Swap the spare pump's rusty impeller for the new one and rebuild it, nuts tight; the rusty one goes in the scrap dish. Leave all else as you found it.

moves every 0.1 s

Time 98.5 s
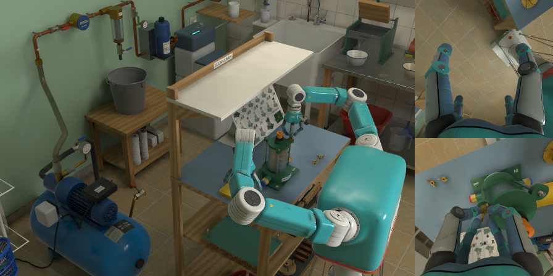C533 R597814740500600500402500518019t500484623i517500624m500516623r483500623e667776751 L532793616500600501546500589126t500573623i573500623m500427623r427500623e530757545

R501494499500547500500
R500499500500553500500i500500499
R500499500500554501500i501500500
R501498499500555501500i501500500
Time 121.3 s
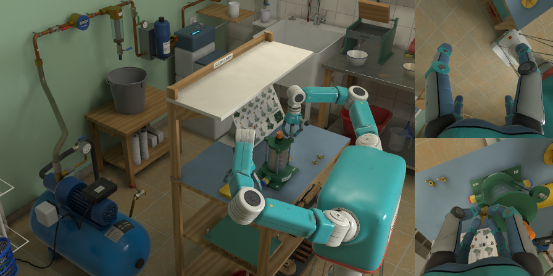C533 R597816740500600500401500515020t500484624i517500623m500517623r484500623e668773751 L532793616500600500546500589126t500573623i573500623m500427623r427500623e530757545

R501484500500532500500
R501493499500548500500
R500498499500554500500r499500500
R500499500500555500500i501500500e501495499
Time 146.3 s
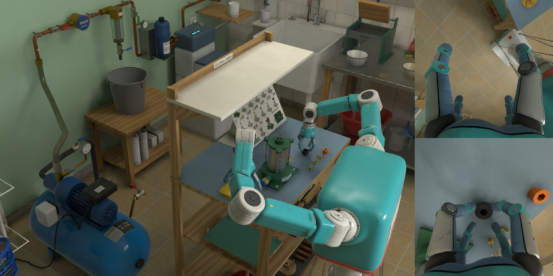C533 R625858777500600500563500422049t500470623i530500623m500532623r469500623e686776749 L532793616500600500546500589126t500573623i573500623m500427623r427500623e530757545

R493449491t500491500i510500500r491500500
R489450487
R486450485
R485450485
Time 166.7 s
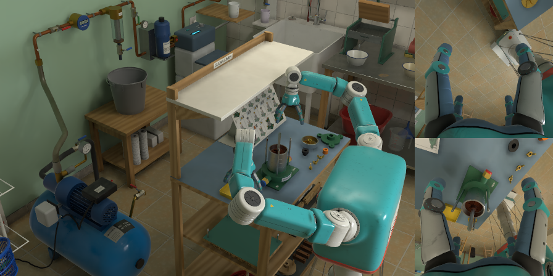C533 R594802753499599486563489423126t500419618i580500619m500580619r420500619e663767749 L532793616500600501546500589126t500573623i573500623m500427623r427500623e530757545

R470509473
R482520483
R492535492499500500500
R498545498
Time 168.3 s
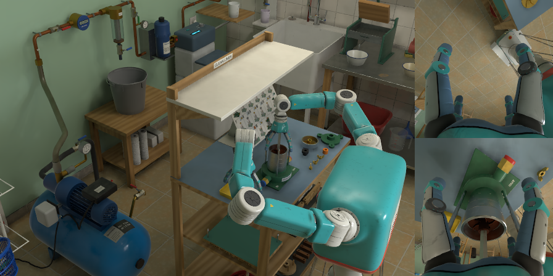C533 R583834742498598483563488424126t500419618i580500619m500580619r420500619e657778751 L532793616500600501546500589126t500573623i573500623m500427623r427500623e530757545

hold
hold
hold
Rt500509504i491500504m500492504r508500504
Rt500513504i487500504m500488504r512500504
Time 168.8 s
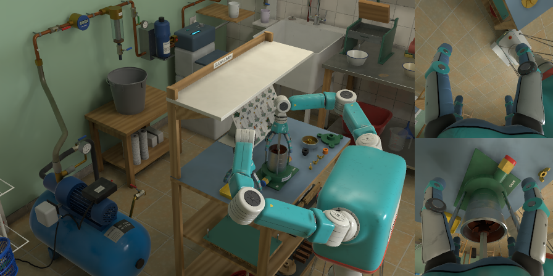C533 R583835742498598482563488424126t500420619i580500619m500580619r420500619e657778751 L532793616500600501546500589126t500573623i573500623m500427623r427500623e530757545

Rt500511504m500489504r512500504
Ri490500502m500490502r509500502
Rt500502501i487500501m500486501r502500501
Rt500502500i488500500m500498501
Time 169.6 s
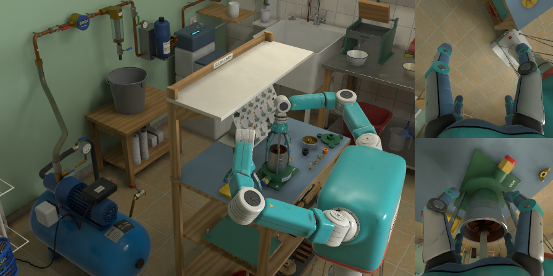C533 R583835742498598483563488424115t500441623i550500623m500569623r429500622e657778751 L532793616500600501546500589126t500573623i573500623m500427623r427500623e530757545

Rt500506500i488500500
Rt500505500i488500500
Rt500504500i488500500
Rt500504500i488500500
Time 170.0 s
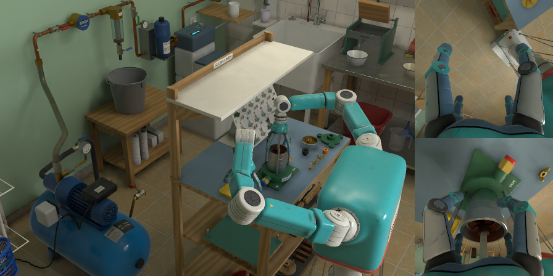C533 R583835742498598482563488424108t500448623i536500623m500569623r429500622e657778751 L532793616500600501546500589126t500573623i573500623m500427623r427500623e530757545

Rt500504500i487500500
Rt500504500i487500500
Rt500504500i487500500
Rt500504500i494500500
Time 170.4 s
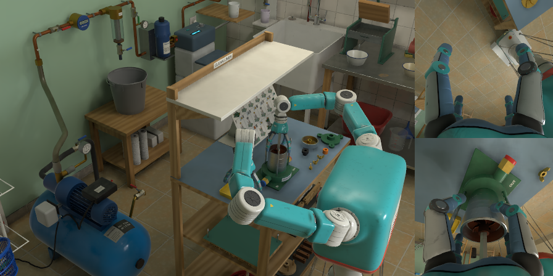C533 R583835742498598482563488424104t500452623i524500624m500569623r429500622e657778751 L532793616500600501546500589126t500573623i573500623m500427623r427500623e530757545

Rt500504500i493500499
Rt500504500
Rt500504500i498500499
Rt500504500
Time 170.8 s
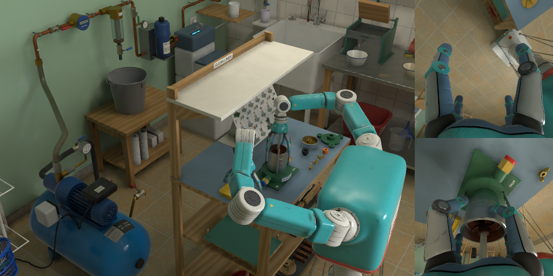C533 R583835742498598482563488424098t500458623i518500624m500569623r428500622e657778751 L532793616500600501546500589126t500573623i573500623m500427623r427500623e530757545

Rt500511500
Rt500511500r502500501
Rt500512500i499500500
Rt500513500
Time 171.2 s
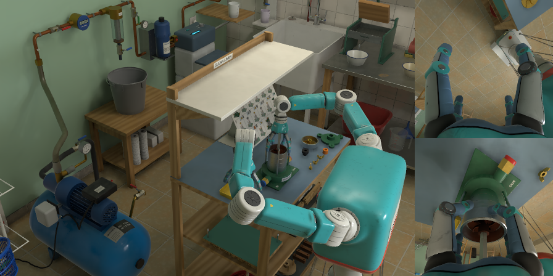C533 R583835742498598482563488424087t500469623i518500623m500569623r428500622e657778751 L532793616500600501546500589126t500573623i573500623m500427623r427500623e530757545

Rt500513500
Rt500511500
Rt500501498i492500496m500491502r510500503
Rt500504496i483500492m500480504r521500505
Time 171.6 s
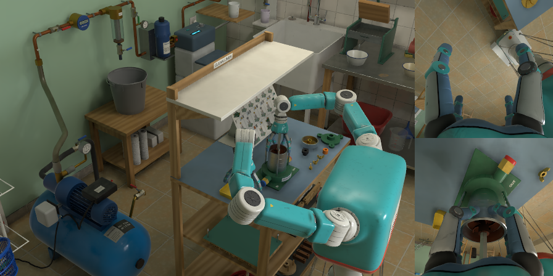C533 R583835742498598482563488423075t500481624i518500623m500569623r429500623e657778751 L532793616500600501546500589126t500573623i573500623m500427623r427500623e530757545

Rt500510492i476500486m500469503r532500504
Rt500511493i476500486m500469503r533500504
Rt500508496m500469503r534500504
Rt500505498m500468502
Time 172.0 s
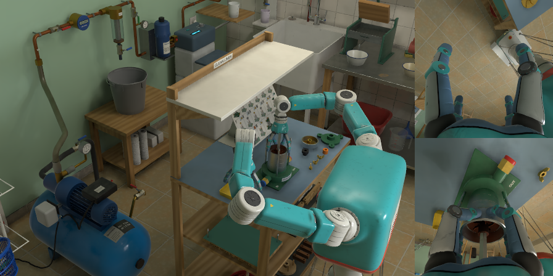C533 R583835742498598482563488424068t500485619i515500622m500566624r430500623e657778751 L532793616500600501546500589126t500573623i573500623m500427623r427500623e530757545

Rt500504499
Rt500504498r533501504
Ri478501486r533501504
Ri478501486r533501504
Ri478501486r533501504
R500496499i478501486m499469502r533502504
R500491499t500503498i478501486m499469502r533502504
R500480499t500503499i478501486m499470503r532502504
R501467499i478502486m499469503r532502504
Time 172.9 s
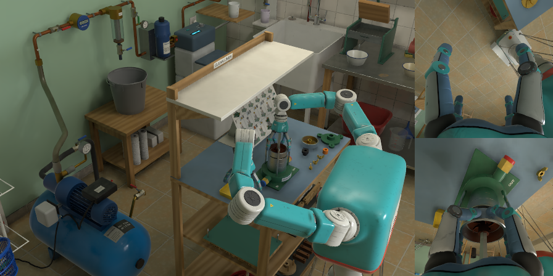C533 R583833742498598483563488424068t500485619i514500622m500566624r430500623e657777751 L532793616500600500546500589126t500573623i573500623m500427623r427500623e530757545

R502455499i478502486m499469502r532502504
R502447500i478502486m499470502r532503504
R501444500i478502486m499470502r532503504
R501445499i478502486m499470502r532503504
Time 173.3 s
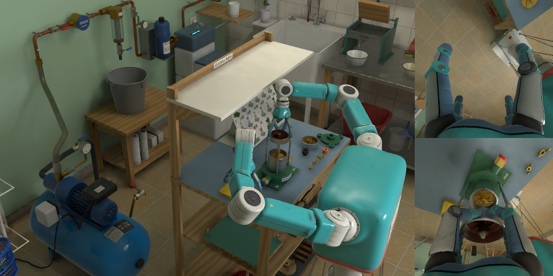C533 R583811743498599483563488423068t500485620i514500622m500566624r430500623e656770750 L532793616500600500546500589126t500573623i573500623m500427623r427500623e530757545

R503452503500501500500i479502486m499470502r531503504
R508465511500505500500t500503499i479503487m498470503r531503504
R515480523500509500500i479503486m498470502r531503504
R523491536500514499500i479503486m498470502r531504504
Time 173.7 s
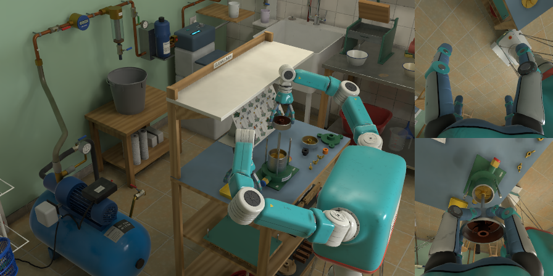C533 R585797746497599483559488420068t500485620i514500622m500566624r430500623e657765748 L532793616500600501546500589126t500573623i573500623m500427623r427500623e530757545

R526500542501517499500i479503487m498470503r531504504
R525507541501518500500i479503487m498471503r531504504
R523515536501518500500t500502499i479503486m498471502r531504504
R520523531501518500500i479503486m498471502r531504504
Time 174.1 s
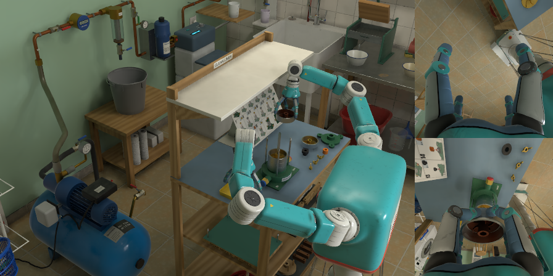C533 R596800766494599486534489407068t500485620i514500622m500566624r430500623e665767749 L532793616500600501546500589126t500573623i573500623m500427623r427500623e530757545

R517531525500518500500i479504486m498471502r531505504
R515540519500518501500i479504486m497471502r530505504e518507501
R512545515500518501500i479504486m497471502r530505504
R511546513500517501500i479504486m497471502r530505504
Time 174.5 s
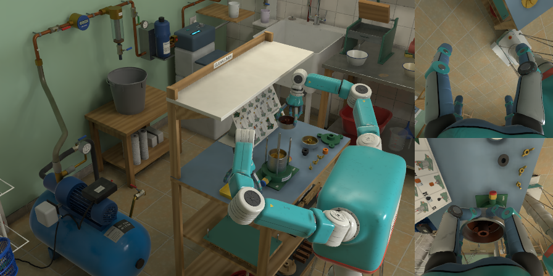C533 R601817776490599489508490401068t500484620i514500622m500566624r430500623e673770750 L532793616500600500546500589126t500573623i573500623m500427623r427500623e530757545

R508547515500518501500i479504486m497471502r530505504
R503546518500518501500t500501500i479504487m497471503r530505504
R496543522499517501500i479504487m497471503r530505504
R490541526499517501500i479504487m497471503r530505504
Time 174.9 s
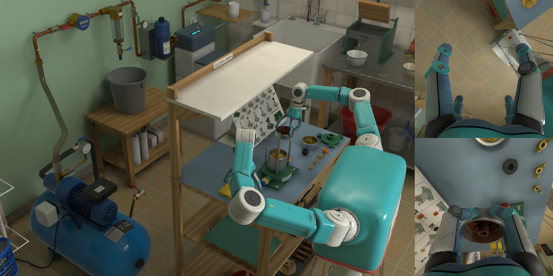C533 R603836782487599492484490402069t500484620i514500622m500566624r430500623e672777751 L532793616500600501546500589126t500573623i573500623m500427623r427500623e530757545

R488542525499515501500i479504487m497471502r530505504
R491545517500510501500i479504487m497471502r530505504
R495542509500505501500i479504487m497471502r530505504
R499534503i479504487m497471502r530505504
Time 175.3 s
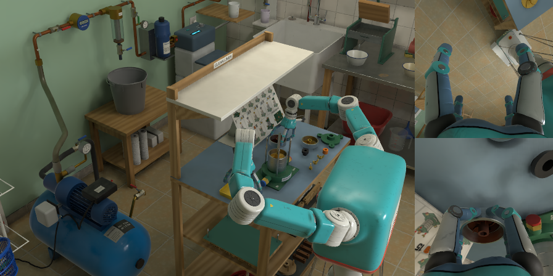C533 R598859792485599493466488407069t500484620i514500622m500566624r430500623e663788752 L532793616500600501546500589126t500573623i573500623m500427623r427500623e530757545

R500524500i479504487m497471502r530505504
R500514500i479504487m497471502r530506504
R500506499i480504487m497471502r530506504
Ri480504487m496471502r530506504
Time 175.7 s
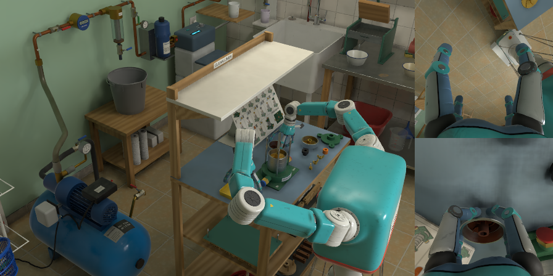C533 R598867792485599493466488407069t500484620i514500622m500566624r430500623e661792752 L532793616500600501546500589126t500573623i573500623m500427623r427500623e530757545

Ri480504487m496471502r530506504
Ri480505487m496471502r530506504
Ri480505488m496471502r530506504
Rt500501500i489503495m498485503r515503504
Rt500499500i500500501m500500501r501500500
R501498500t500498500i502500500m500501500r499500500
Rt500497500i503500500m500502500r498500500
R501497499t500496500i504500499m500503500r497500499
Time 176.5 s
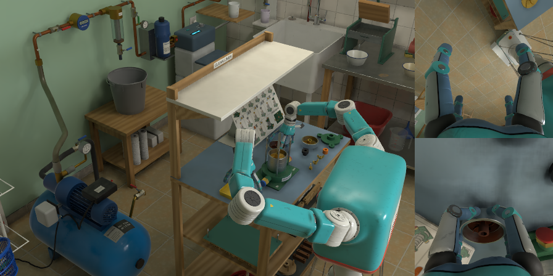C533 R598867792485599493466488407072t500483621i515500622m500569623r427500622e661792752 L532793616500600501546500589126t500573623i573500623m500427623r427500623e530757545

R501494499t500487501i513500500m500507498r493500497
R501492500t500469502i529500501m500515492r486500491
R500491500t500461503i543500502m500522487r478500486
R500490499t500460501i544500500m500527480r474500480
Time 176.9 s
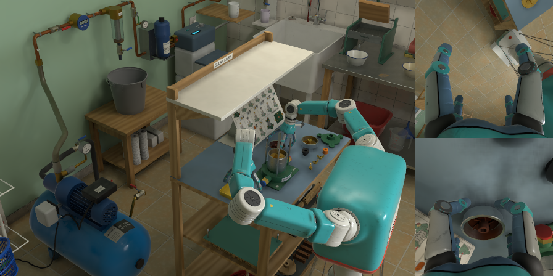C533 R598864792484599493466488407115t500454624i540500624m500582618r414500615e662791752 L532793616500600501546500589126t500573623i573500623m500427623r427500623e530757545

R500490499t500470497i536500496m500523481r481500483
R499490499501500500500t500483497i521500496m500514487
R498491499501500499500t500491497m500505495r497500496
R497492498501500498500t500497499m500499501r499500499
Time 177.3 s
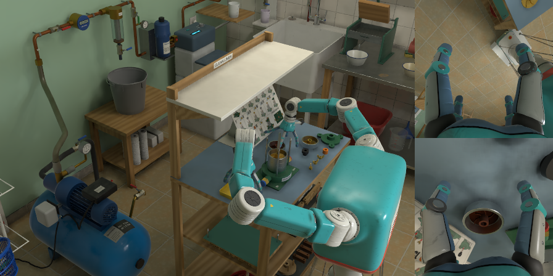C533 R597861791485599494466489407126t500424621i576500621m500604601r398500602e662789752 L532793616500600501546500589126t500573623i573500623m500427623r427500623e530757545

R495494497501500497500m500496505r501500501
R494494497501500497500m500494506r502500503
R494494497501500497500m500493506r505500505
R495494497501500497500m500493505r507500506
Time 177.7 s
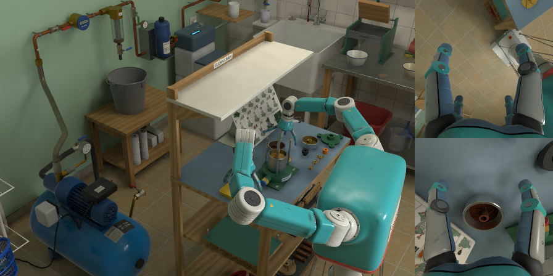C533 R595858790489599496465492407126t500423621i577500621m500597607r400500605e659788752 L532793616500600501546500589126t500573623i573500623m500427623r427500623e530757545

R495494497502500497500m500493504r507500505
R494494497502501497500m500493504r506500504
R493494497501500497500m500493504r505500502
R494494497501500496500m500493505r505500502
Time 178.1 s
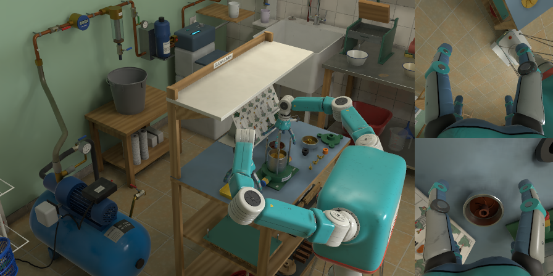C533 R592856789494600498465496407126t500424621i577500621m500588613r411500614e655787752 L532793616500600501546500589126t500573623i573500623m500427623r427500623e530757545

R495494498501500496500m500493505r505500502
R495494497501500497500m500493505r505500502
R495494497501500498500m500493505r506500504
R496495498501500498500m500494504r507500504
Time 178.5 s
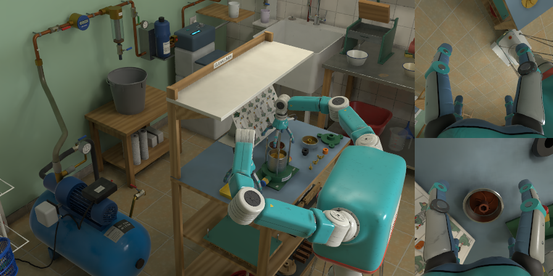C533 R590855788499600500465499407126t500424621i577500621m500581618r417500617e652786751 L532793616500600501546500589126t500573623i573500623m500427623r427500623e530757545

Rr506500504
hold
hold
hold
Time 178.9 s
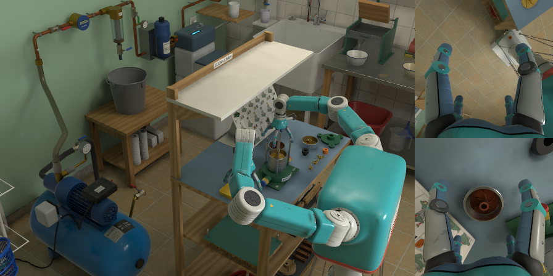C533 R589854788500600500465500407126t500424621i577500621m500577621r423500621e650786751 L532793616500600501546500589126t500573623i573500623m500427623r427500623e530757545

R501498499t500506502i491500502m500492502r509500502
Rt500510502i487500502m500488502r514500502
Ri490500502m500490502r511500502
Rt500506500i488500500m500487500r513500500
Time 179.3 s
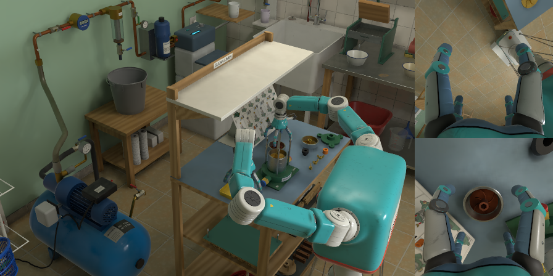C533 R589854788500600500465500407121t500432623i566500623m500567623r434500623e651786751 L532793616500600501546500589126t500573623i573500623m500427623r427500623e530757545

R500498500t500504500i488500500m500487500r512500500
Rt500508500i489500500m500488500r512500500
Rt500508500i488500500m500487500r512500500
Rt500509500i488500500m500487500r512500500
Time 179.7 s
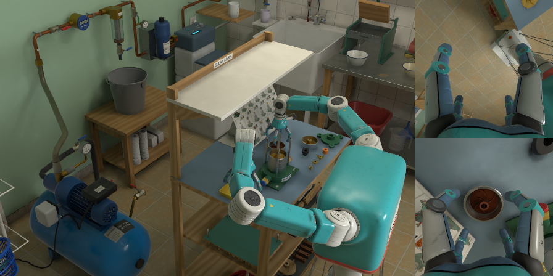C533 R589854788500600500464500407095t500442623i551500623m500550623r450500623e650786751 L532793616500600501546500589126t500573623i573500623m500427623r427500623e530757545

Rt500508500i488500500m500488500r512500500
Rt500509500i488500500m500488500r512500500
Rt500509500i488500500m500488500r512500500
Rt500509500i488500500m500488500r512500500
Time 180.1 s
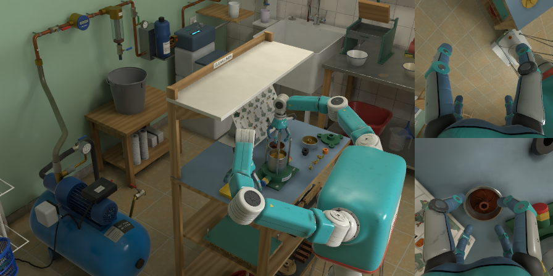C533 R589854788500600500465500407070t500453623i537500623m500536623r464500623e650786751 L532793616500600501546500589126t500573623i573500623m500427623r427500623e530757545

Rt500509500i488500500m500488500r512500500
Rt500512500i488500500m500489500r511500500
Rt500512500i494500500m500495500r505500500
R501499500t500512500i495500500m500496500r504500500
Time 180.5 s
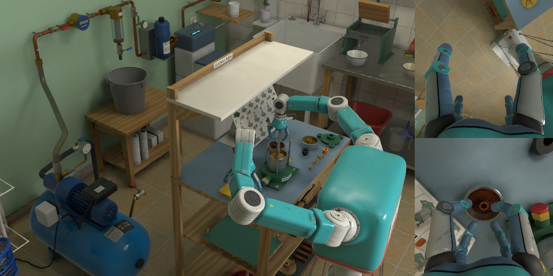C533 R589854788500600500465500407046t500466623i526500623m500526623r474500623e650786751 L532793616500600501546500589126t500573623i573500623m500427623r427500623e530757545

R501506500t500512500
R501514499t500508497i486500495m500486495r514500495
R501520499t500503500i499500500m500499500r501500500
R501522500t500506498i491500497m500492497r509500497
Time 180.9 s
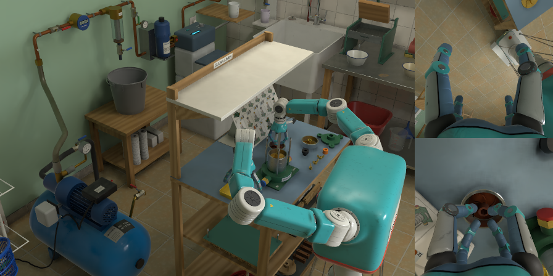C533 R589860788500600500464500407030t500476622i518500621m500518621r482500621e650789751 L532793616500600501546500589126t500573623i573500623m500427623r427500623e530757545

R501518500t500515494i483500491m500483491r517500491
R501510500t500501500i501500500m500501500r499500500
R501504499t500495503i510500504m500509504r491500504
Ri512500504m500512505r488500505
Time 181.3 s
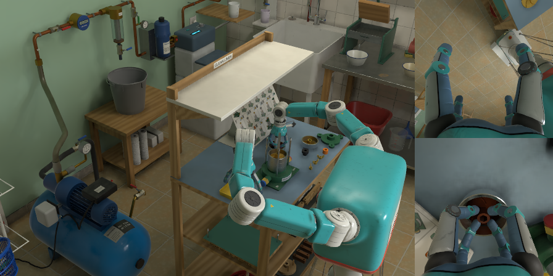C533 R589865788500600500465500406028t500478622i520500622m500520622r480500622e649792750 L532793616500600501546500589126t500573623i573500623m500427623r427500623e530757545

Rr491500503
Ri504500501m500503501r497500501
Rt500501500i501500501m500498500r502500500
Rt500506499i496500500m500494499r507500499
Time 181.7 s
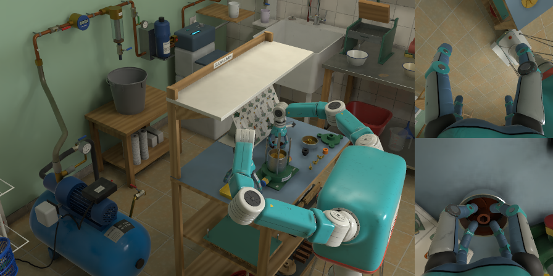C533 R589865788500600500465500407034t500477623i523500623m500524624r476500624e649792750 L532793616500600501546500589126t500573623i573500623m500427623r427500623e530757545

Rt500506500i495500500m500494499r507500499
Rt500505500i494500500m500494500r506500500
Rt500505500i495500500m500495500r505500500
Rt500505500i494500500m500495500r505500500
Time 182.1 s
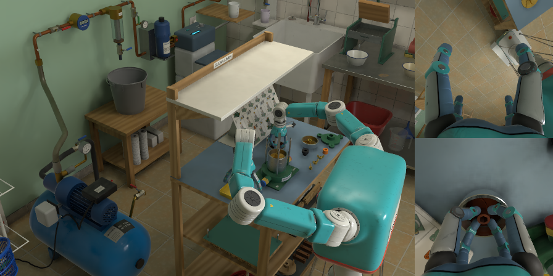C533 R589866788500600500465500407020t500484623i517500623m500517623r483500624e649792750 L532793616500600501546500589126t500573623i573500623m500427623r427500623e530757545

Rt500505500i494500500m500494500r506500500
Rt500499500i494500500m500495500r501500500
Rt500504498i494500497m500495497r506500497
Rt500509495i487500493m500488493r514500493
Rt500515492i481500488m500482489r521500488
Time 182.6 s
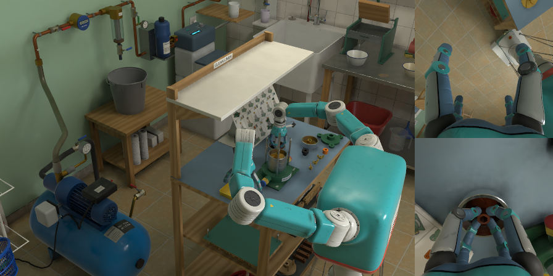C533 R589866788500600500465500406016t500485623i514500624m500515623r484500624e649792750 L532793616500600501546500589126t500573623i573500623m500427623r427500623e530757545

R500495500i481500488m500481489r521500488
R500490500r520500488
R501478499e502485501
R501465499e505481501
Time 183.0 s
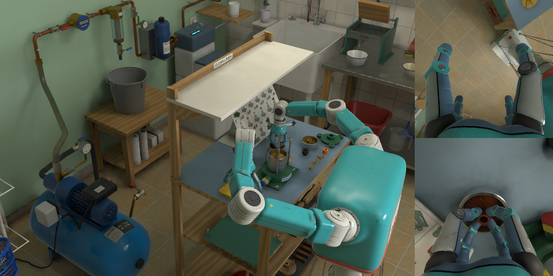C533 R589862788500600500465500406015t500486623i514500623m500514623r485500623e649789751 L532793616500600500546500589126t500573623i573500623m500427623r427500623e530757545

R505458494e514479502
R512462485500498500500e524478502
R521473475500495500500e534479502
R529488464500493499500e542483500
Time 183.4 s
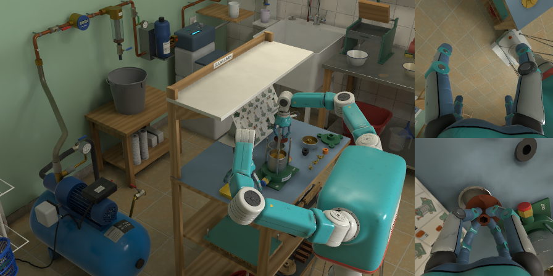C533 R594847782500600500468500405015t500486623i514500623m500514623r485500623e659780752 L532793616500600500546500589126t500573623i573500623m500427623r427500623e530757545

R533495458500492500500e546483497
R535499455500491500500
R534500455499491500500
R534499456499492500500
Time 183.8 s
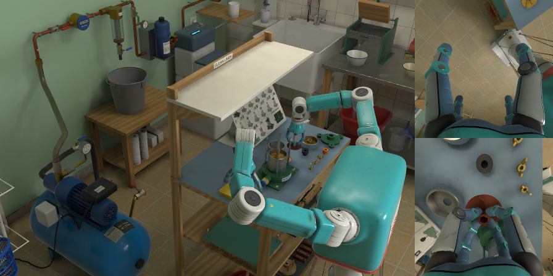C533 R609846764500600501480501402015t500486623i514500623m500514623r485500623e678773750 L532793616500600500546500589126t500573623i573500623m500427623r427500623e530757546

R534499455500492500500
R532499454500491500500
R527499451499490499500
R518499448499490499500
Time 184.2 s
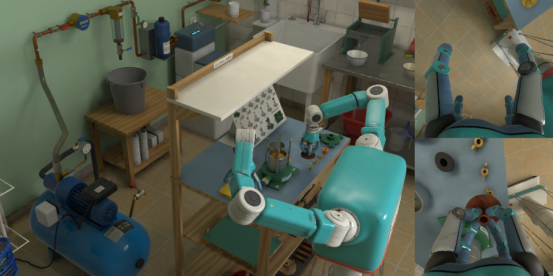C533 R623846744500600501493501400015t500486623i514500623m500514623r485500623e692769745 L532793616500600500546500589126t500573623i573500623m500427623r427500623e530757546

R506499447500490500500
R494499447500490500500
R483499449499490500500
R474499452499491500500e454511516
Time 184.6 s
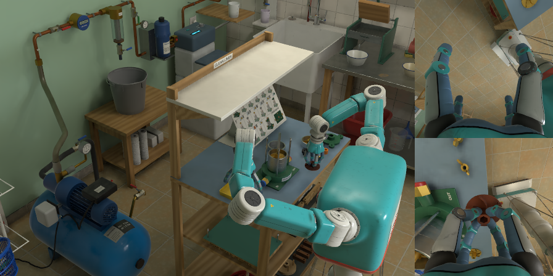C533 R622846721499600500509501400015t500486623i514500623m500514623r485500623e687770748 L532793616500600501546500589126t500573623i573500623m500427623r427500623e530757545

R469499455500492500500e442512514
R467498456500492500500
R465498457499491500500
R462498460499491500500
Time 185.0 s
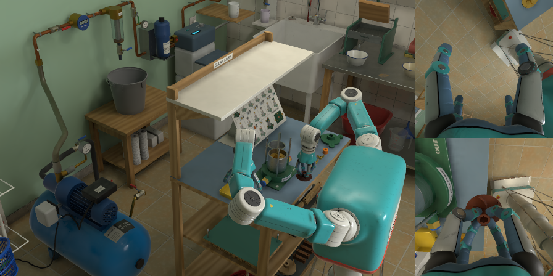C533 R608846702500600500521500402015t500486623i514500623m500514623r485500623e660776751 L532793616500600501546500589126t500573623i573500623m500427623r427500623e530757545

R458498466500491500500
R454498473500490500500e442506486
R450498483500490500500
R447498493500490501500
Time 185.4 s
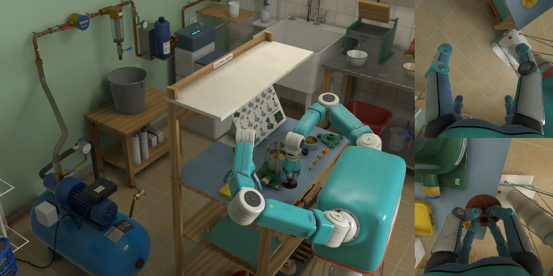C533 R589846690500600500535500406015t500486623i514500623m500514623r485500623e634780745 L532793616500600501546500589126t500573623i573500623m500427623r427500623e530758546

R446498502500491501500
R448498509500491500500
R448497513500491501500
R447497515500492501500
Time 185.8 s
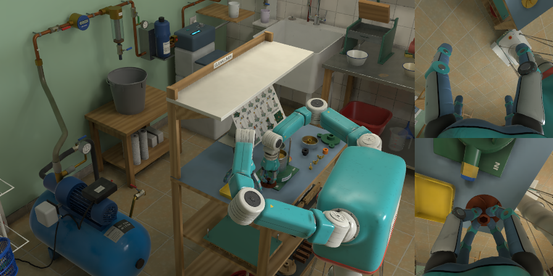C533 R565846692500600500548500412015t500486623i514500623m500514623r485500623e621783737 L532793616500600501546500589126t500573623i573500623m500427623r427500623e530758546

R448498515500492501500
R448498515500492501500
R450499514500492501500
R453502513500492501500
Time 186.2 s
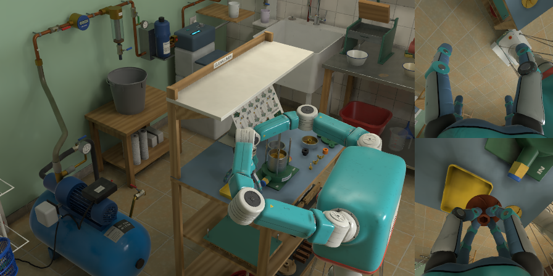C533 R542847697500600499558499419015t500486623i514500623m500514623r485500623e608786726 L532793616500600501546500589126t500573623i573500623m500427623r427500623e530758546

R465507510501494501500
R481513506501497501500
R494512503
hold
